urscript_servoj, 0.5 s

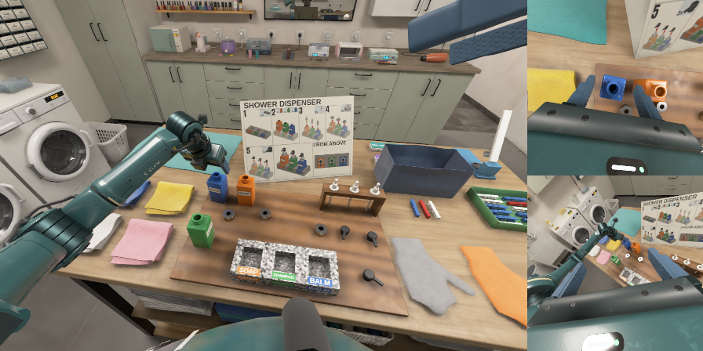R joints 83 46 -21 130 -82 89 45, 346 -114 541, 51 71 -49, 71 -67 -22, 110. L joints 49 33 -41 85 -137 83 23, 609 237 148, 44 -6 -89, -14 -99 -1, 69. Torso joints 484. Base. Camera 112 12 579, 74 11 -66, 14 -99 0
servoj([1.4407, 0.8110, -0.3619, 2.2644, -1.4291, 1.5480, 0.7838]) # right
rq_move(0) # right
servoj([0.8612, 0.5804, -0.7150, 1.4921, -2.3960, 1.4454, 0.3956]) # left
rq_move(96) # left
set_torso([0.484])
set_base([0.000, 0.000, 0.0000])

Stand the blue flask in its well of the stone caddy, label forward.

servoj([0.8127, 0.5741, -0.7284, 1.4566, -2.4159, 1.3657, 0.3881]) # left
